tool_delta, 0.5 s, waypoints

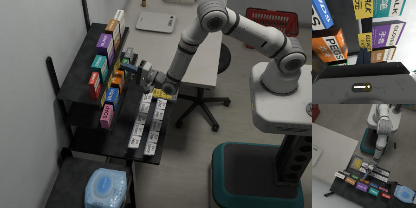R -142 1147 1194, -92 -14 38, 13 -99 -5, 0. Camera 1446, 0 76 65, 100 0 0

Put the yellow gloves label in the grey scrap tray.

R499503479507503500501
